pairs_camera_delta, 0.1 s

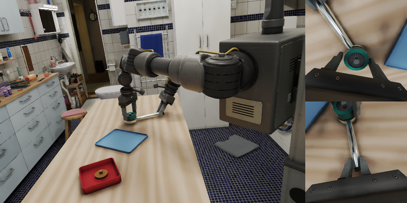R 38 64 1250, -42 89 17, -28 -30 91, 21. L -122 75 1205, 9 94 33, -48 33 -81, 77. Base. Camera 506, -10 -94 -34

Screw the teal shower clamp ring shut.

R: grip=-6 | L: position x=+0 y=+0 z=+0 rotation rx=+0.0 ry=+0.1 rz=+0.0 grip=-16 | base forward=+0 left=+0 turn_left=+0.0
